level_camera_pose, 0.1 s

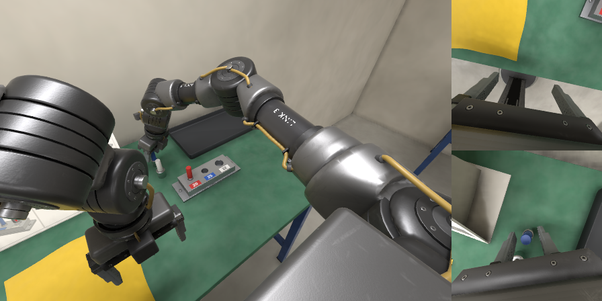R -281 527 563, -34 93 15, 38 0 92, 44. L -135 383 146, 0 100 0, 79 0 61, 110. Base. Camera 587, 0 67 74, 100 0 0
R430632391466593515538500592044 L466596287500600500579500561110 B500500500

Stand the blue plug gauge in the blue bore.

R430632391466593515538500592004
